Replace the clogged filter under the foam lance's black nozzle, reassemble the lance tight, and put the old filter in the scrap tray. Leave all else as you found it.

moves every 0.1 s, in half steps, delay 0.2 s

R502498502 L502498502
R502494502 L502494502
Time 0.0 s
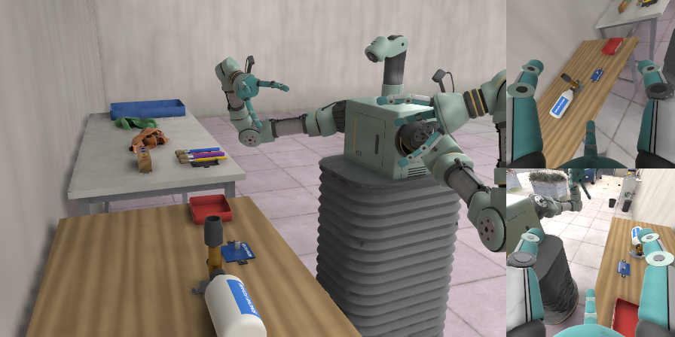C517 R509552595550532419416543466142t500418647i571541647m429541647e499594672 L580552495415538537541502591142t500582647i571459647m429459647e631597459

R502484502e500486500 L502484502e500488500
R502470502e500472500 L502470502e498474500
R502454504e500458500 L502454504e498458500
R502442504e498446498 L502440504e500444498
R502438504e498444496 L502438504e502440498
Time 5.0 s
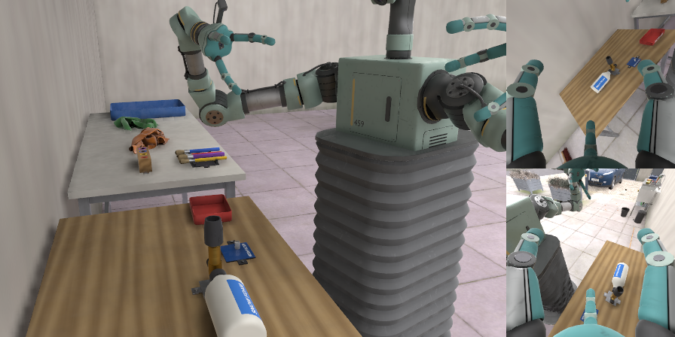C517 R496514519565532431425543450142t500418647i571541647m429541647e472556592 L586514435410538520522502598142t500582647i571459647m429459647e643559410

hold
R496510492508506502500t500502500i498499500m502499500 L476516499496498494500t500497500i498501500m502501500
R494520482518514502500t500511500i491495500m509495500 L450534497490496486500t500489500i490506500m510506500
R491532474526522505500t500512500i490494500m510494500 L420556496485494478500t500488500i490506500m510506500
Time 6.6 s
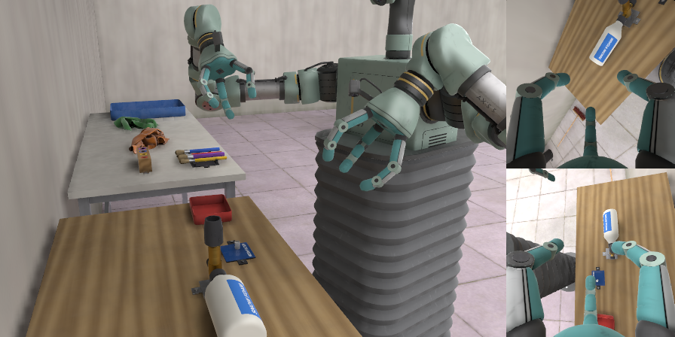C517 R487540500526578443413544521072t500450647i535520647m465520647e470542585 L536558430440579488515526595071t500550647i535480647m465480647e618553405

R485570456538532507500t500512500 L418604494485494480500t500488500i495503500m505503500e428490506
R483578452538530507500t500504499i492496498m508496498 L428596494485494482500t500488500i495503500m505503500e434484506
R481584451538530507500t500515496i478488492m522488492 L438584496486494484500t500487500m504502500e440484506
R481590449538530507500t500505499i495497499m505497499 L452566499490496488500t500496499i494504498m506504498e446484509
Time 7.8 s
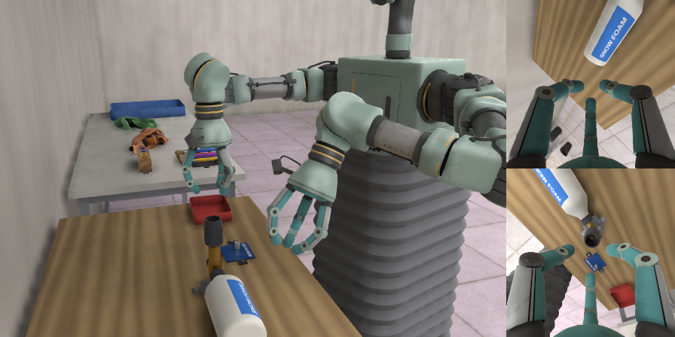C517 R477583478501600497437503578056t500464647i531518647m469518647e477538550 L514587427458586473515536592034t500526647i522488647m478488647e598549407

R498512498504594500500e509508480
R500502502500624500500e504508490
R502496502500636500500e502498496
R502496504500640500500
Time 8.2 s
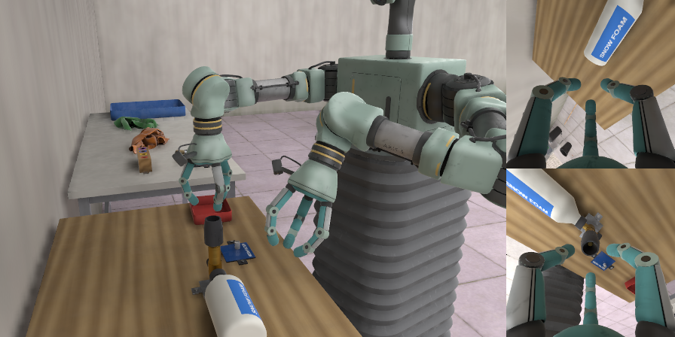C517 R476586477500600500484500599056t500464647i531518647m469518647e479540547 L514587427458586473515536592036t500526647i522487647m478487647e598550407

R502498504500642502500e502500494
R502498504500642500500e502502494
R502494502500642500500
R502498504500642500500e502500496
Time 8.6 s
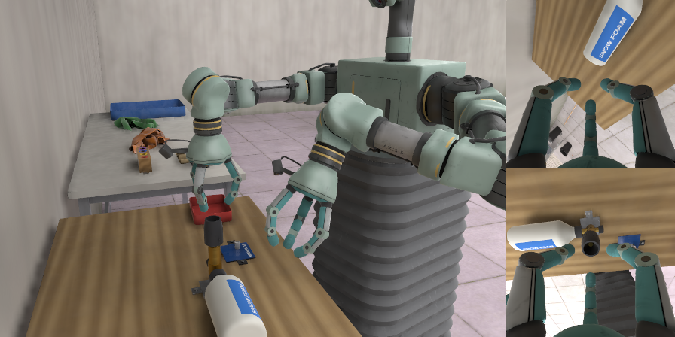C517 R477586477500600500561500579056t500464647i531518647m469518647e479539547 L514586427458586473515536592036t500526647i522487647m478487647e598549407

R502500504500642500500e502502496
R502498504500642500500
R500496502500642500500e502498496
R500496502500640500500
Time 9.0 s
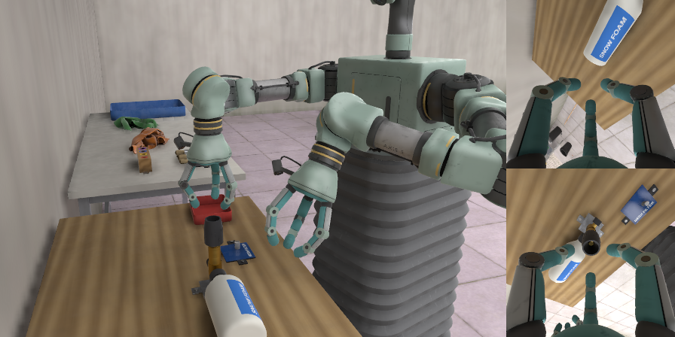C517 R477586477500600500598500519056t500464647i531518647m469518647e479540547 L514587427458586473515536592036t500526647i522487647m478487647e598549407

R502498504500640500500e502500494
R502496504500642500500e502502498
R502496504500642500500e502496494
R500498504500642500500
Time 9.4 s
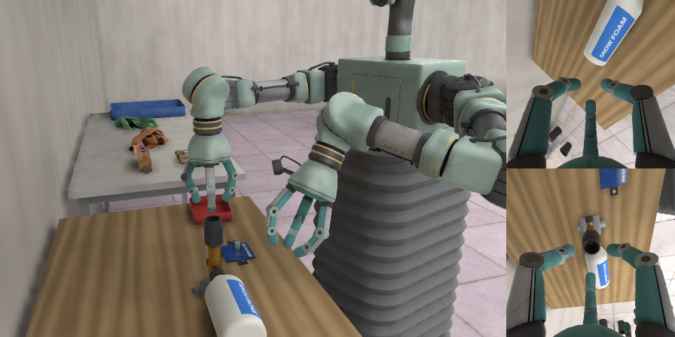C517 R477586477500600500582500442056t500464647i531518647m469518647e479540547 L514587427458586473515536592036t500526647i522487647m478487647e598549407

R500498504500642500500e502500494
R502498504500642500500
R502498504500642500500
R502496504500640500500
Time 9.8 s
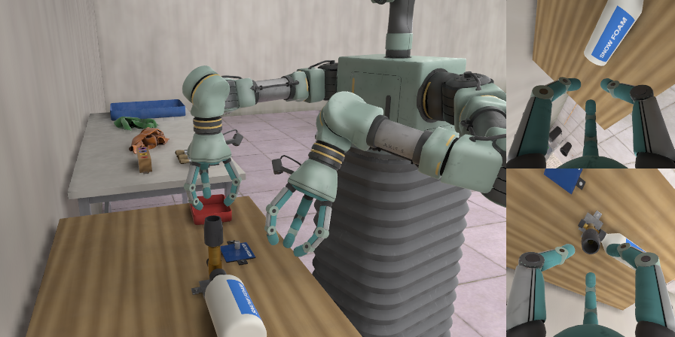C517 R476586477500600500503500400056t500464647i531518647m469518647e479540546 L514587427458586473515536592036t500526647i522487647m478487647e598549407

R502498502500634500500
R502498504500596500500
hold
hold
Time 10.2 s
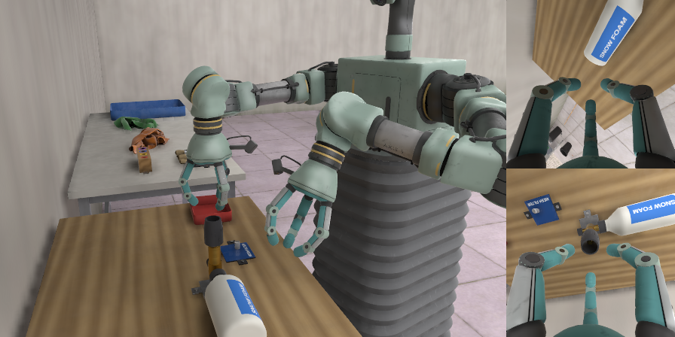C517 R477586477500600500441500419056t500464647i531518647m469518647e480544545 L514587427458586473515536592036t500526647i522487647m478487647e598549407

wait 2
R500498502500500500500
hold
L502496504
L502494506
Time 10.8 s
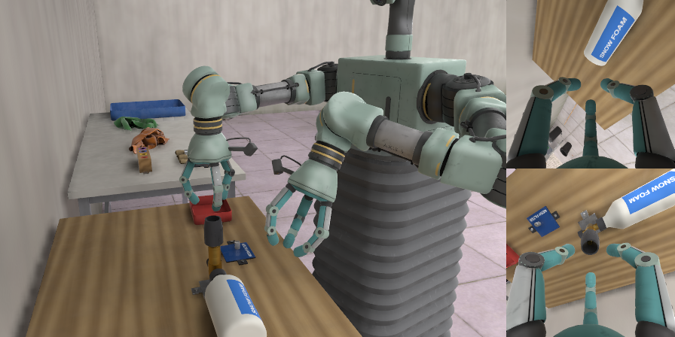C517 R477586477500600500436500424056t500464647i531518647m469518647e480544545 L514587427458586473515536592036t500526647i522487647m478487647e598549407

hold
hold
hold
hold
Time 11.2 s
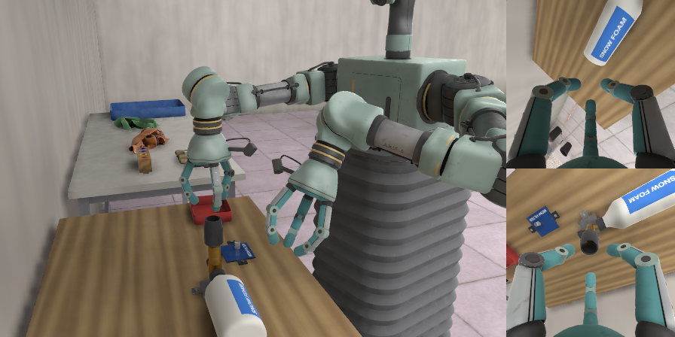C517 R476586477500600500436500424056t500464647i531518647m469518647e480544545 L515587427458586473515536592036t500526647i522487647m478487647e598549407

R504518504
R504540502500502500500
R506564502
R504574502500504500500
R502576504
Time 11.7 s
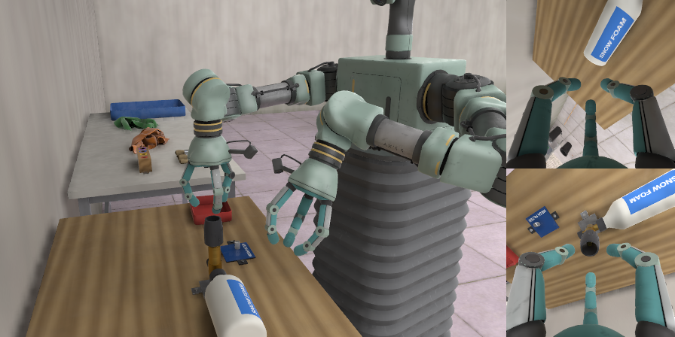C517 R477592477500600500435501424056t500464647i531518647m469518647e480549545 L515586427458586473515536592036t500526647i522487647m478487647e598549407

R502574504498504500500
R500560504
R500548502
R500526502500500500500
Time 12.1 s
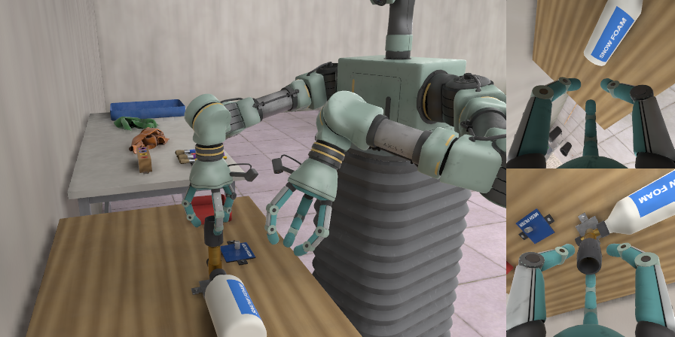C517 R477603477500600500434501425056t500464647i531518647m469518647e483561546 L515587427458586473515536592036t500526647i522487647m478487647e598549407

R502512502
hold
hold
hold
